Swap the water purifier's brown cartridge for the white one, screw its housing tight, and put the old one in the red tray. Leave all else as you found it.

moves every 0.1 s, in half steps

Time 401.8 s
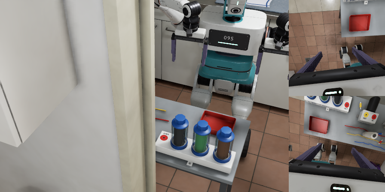C540 R546739595500600500405500532128e509685659 L639745575500600500405500532128e706693605

hold
R500496500 L500496500
R500486500e500486500 L500486500e500486500
R500470500e500468500 L500470500e500468500
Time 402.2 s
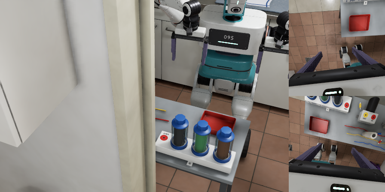C540 R546736595500600500405500532128e509684659 L639743575500600500405500532128e706692605

R500458500e500458500 L500458500e500458500
R500450500e502456499 L500450500e498456501
R500450500e502458499 L500450500e498456501
R500456500e502458499 L500456500e498458501
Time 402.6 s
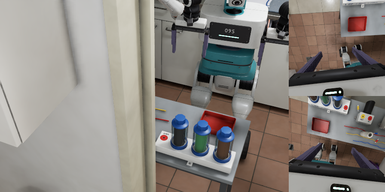C540 R546725595500600500405500532128e510675659 L639732575500600500405500532128e706682605

R500462500e500460500 L500460500e500460500
R500462500e500460500 L500462500e500462500
R500460500e500462500 L500462500e500462500
R500462500e500462500 L500464500e500462500
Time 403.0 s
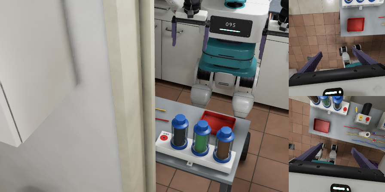C540 R546717595500600500405500532128e510666659 L639723575500600500405500532128e706673605

R500462500e500462500 L500462500e500462500
R500464500e498462501 L500462500e502462499
R500466500e498462501 L500466500e502462499
R500476500e496464501 L500476500e504466499
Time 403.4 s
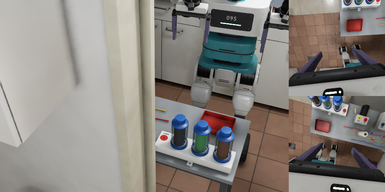C540 R546709595500600500405500532128e510657659 L639715575500600500405500532128e706665605

R500488500e496480501 L500488500e502480499
hold
hold
hold
hold
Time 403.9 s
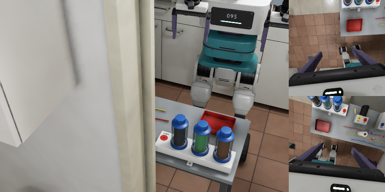C540 R546708595500600500405500532128e509655659 L639714575500600500405500532128e706662605

hold
B504500507
B513500521
L501502498 B523501538
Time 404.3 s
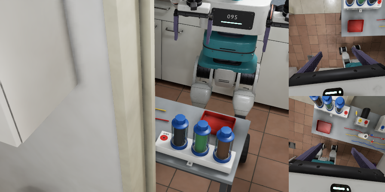C540 R549708589500600499404500528128e509654654 L643714573500600500404500528128e708662605

R502502493 L503502495 B532502552
B538502561
L502500499 B540502564
B538502562
